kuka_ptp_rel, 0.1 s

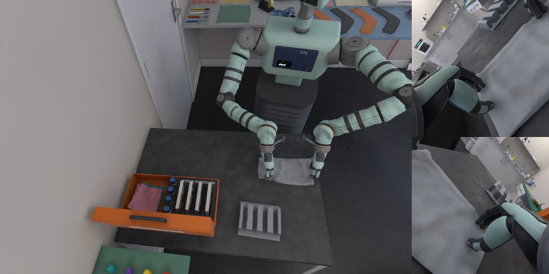R joints 54 20 -48 85 46 -85 69, 562 -5 13, 3 1 -100, 96 28 3, 32, tips 13 17 104, 18 62 105, 3 61 105. L joints 89 56 -109 112 52 -70 131, 508 186 15, 3 0 -100, -99 -14 -3, 31, tips 13 -17 104, 18 -61 106, 4 -62 105. Torso joints 244. Base. Camera 1118 -35 1010, -54 -25 -80, -32 94 -8

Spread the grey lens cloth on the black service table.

R: PTP_REL {A1 0.04, A2 -0.03, A3 0.00, A4 -0.12, A5 0.02, A6 0.07, A7 -0.06}
R: GRIP(32.3)
R: SET_thumb({thumb_x -0.2, thumb_y 0.1, thumb_z 0.9})
R: SET_middle({middle_x 0.1, middle_y 1.0, middle_z 0.4})
L: PTP_REL {A1 -0.13, A2 -0.05, A3 -0.01, A4 -0.14, A5 -0.12, A6 0.11, A7 -0.04}
L: GRIP(31.2)
